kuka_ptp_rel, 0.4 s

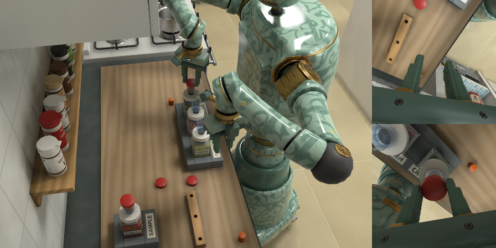R joints 110 16 -92 118 -110 103 14, 330 -10 200, 1 1 -100, 83 -56 1, 37. L joints 134 84 -106 136 154 -128 26, 300 342 240, 0 0 -100, -96 -28 0, 32. Torso joints 350. Base. Camera 517 1011 1037, -11 -69 -71, -99 16 0

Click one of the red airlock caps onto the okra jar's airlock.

R: PTP_REL {A1 0.48, A2 0.01, A3 0.54, A4 -0.16, A5 0.42, A6 0.26, A7 -0.16}
R: GRIP(51.8)
L: PTP_REL {A1 -0.03, A2 0.07, A3 -0.02, A4 0.07, A5 -0.08, A6 0.04, A7 -0.03}
